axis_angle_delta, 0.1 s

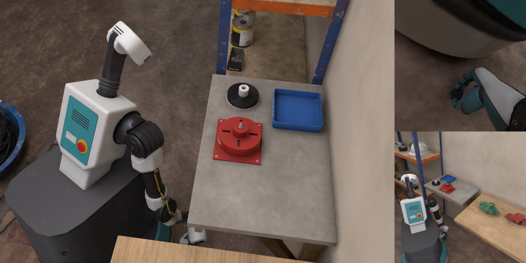R 215 -313 43, 5 -35 -93, 1 93 -35, 26, tips 16 25 124, 24 63 125, 6 69 126, -10 40 61, -21 39 55. Base. Camera -392 -823 1884, 50 40 -77, 64 -77 1

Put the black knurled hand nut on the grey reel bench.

position: 0.0 0.1 2.6; rotation: -0.01 -0.79 -0.61 0.8; gripper: 1.1; thumb: -0.1 0.5 -0.1; index: 0.0 0.0 0.0; middle: 0.0 -0.6 -0.3; ring: 0.0 0.1 0.0; little: 0.0 0.1 0.1
base: 0.0 0.0 0.0
